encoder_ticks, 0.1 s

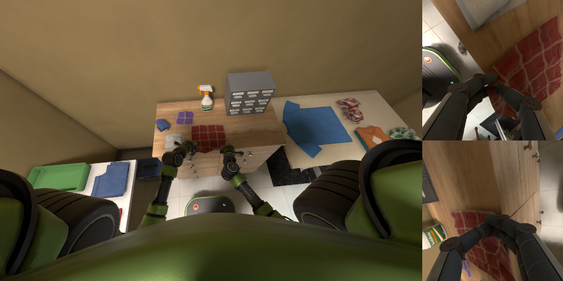R joints -32 -25 110 -71 -39 -102, 448 -129 207, 56 -7 -82, -82 9 -57, 0, tips 0 -7 144, 12 -2 144, -12 1 146. L joints -15 -19 113 29 -38 147, 450 73 208, 30 -21 -93, 77 -52 36, 0, tips 0 5 145, 12 -2 147, -12 -4 147. Torso joints 728. Base. Camera 94 -5 1015, 46 -4 -89, -8 -100 0
1688,1765,3304,1239,1603,886,0,0,-7,144,12,-2,144,-12,1,146,1883,1830,3336,2379,1618,3715,0,0,5,145,12,-2,147,-12,-4,147,728,0,0,2048

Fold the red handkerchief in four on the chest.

1654,1736,3311,1179,1579,955,0,0,11,134,12,-12,138,-12,-16,138,1872,1795,3355,2383,1645,3711,0,0,-16,133,12,15,138,-12,13,138,728,0,0,2048
